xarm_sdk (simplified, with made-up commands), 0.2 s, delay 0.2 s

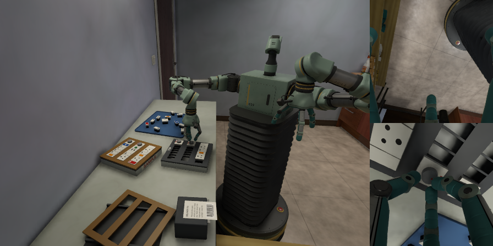R 441 -211 87, 1 0 -100, 52 -85 0, 13, tips 0 -25 149, 8 4 147, -7 4 147. L 356 279 295, 0 0 -100, 0 -100 0, 142, tips 0 82 147, 71 -41 147, -71 -41 147. Base. Camera 1161 496 658, -62 -65 -43, -72 70 -1
right.set_servo_cartesian([440.6, -211.0, 87.4, 179.9, -0.3, 31.3])
right.set_gripper_position(75)
right.move_thumb(0.0, -25.4, 149.5)
right.move_index(7.6, 4.3, 146.7)
right.move_middle(-7.4, 4.3, 146.7)
left.set_servo_cartesian([355.9, 279.4, 294.9, 179.9, 0.1, 0.0])
left.set_gripper_position(850)
left.move_thumb(0.0, 82.0, 146.6)
left.move_index(71.1, -41.1, 146.5)
left.move_middle(-71.1, -41.0, 146.5)
base.move(0.0, 0.0, 0.0)

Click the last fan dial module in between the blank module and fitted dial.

right.set_gripper_position(18)
right.move_thumb(0.0, -12.0, 146.7)
right.move_index(6.8, 4.4, 146.4)
right.move_middle(-6.8, 4.2, 146.5)
left.set_servo_cartesian([355.9, 279.3, 294.9, 180.0, 0.1, 0.0])
